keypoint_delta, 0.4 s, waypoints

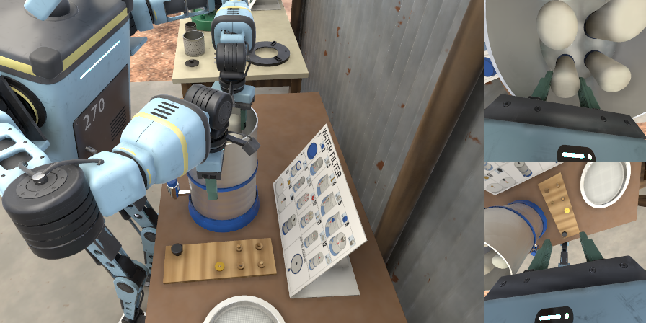R -68 600 551, -1 100 1, -6 1 -100, 54. L -31 656 837, 0 100 0, -96 0 28, 47. Base. Camera 962, -1 69 72, 100 1 0

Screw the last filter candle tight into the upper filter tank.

R500500500501500500500500500 L500500500522499520477499480 B500500500
